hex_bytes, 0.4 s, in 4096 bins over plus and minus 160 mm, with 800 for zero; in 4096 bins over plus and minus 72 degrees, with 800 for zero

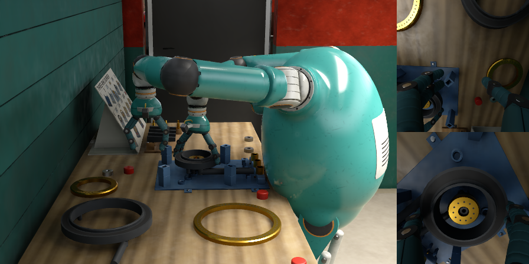R -5 565 1636, 0 100 -3, -84 2 54, 126, tips 0 -79 143, 12 80 143, -12 80 143. L -153 468 1469, 0 100 0, -100 0 -2, 69, tips 0 44 145, 12 -43 147, -12 -42 146. Base. Camera 628, 0 28 96, 100 0 0

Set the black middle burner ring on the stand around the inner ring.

80180387A8008008000008008008008007EC80080080080080080080080080080071D800800800800800800800800800800800800
